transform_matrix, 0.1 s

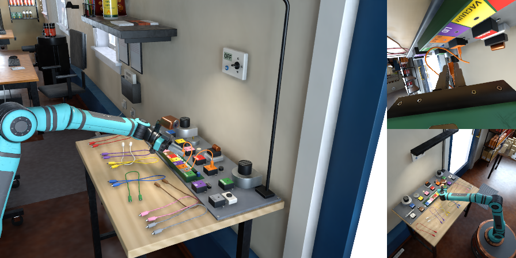R 906 -234 107, 37 -85 -38, 91 40 0, 13. Camera -128 -1201 802, 70 61 -38, 66 -75 2
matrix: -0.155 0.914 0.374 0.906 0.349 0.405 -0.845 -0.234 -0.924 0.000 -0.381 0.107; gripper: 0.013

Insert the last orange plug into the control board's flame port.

matrix: -0.155 0.915 0.373 0.906 0.349 0.404 -0.845 -0.234 -0.924 0.000 -0.382 0.103; gripper: 0.000
